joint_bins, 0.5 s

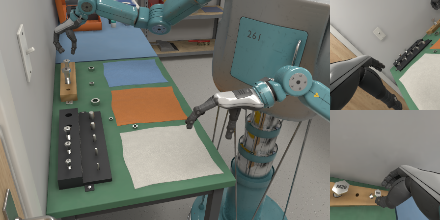R joints -4 48 44 81 25 -75 27, 307 -745 947, 0 0 -100, 43 -90 -1, 35, tips 15 22 124, 21 72 125, 4 72 125. L joints 23 27 -47 131 12 -61 24, 407 10 983, 32 -27 -91, -69 59 -42, 96, tips 15 12 123, 21 -106 124, 4 -106 125. Torso joints 364. Base. Camera 971 323 1430, -66 -54 -53, -65 76 4

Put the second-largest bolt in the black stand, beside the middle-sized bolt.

134 128 122 104 128 148 121 94 128 128 128 128 128 128 128 128 128 128 128 128 128 128 128 128 255 128 128 128 128 128 128 128 128 128 128 128 128 128
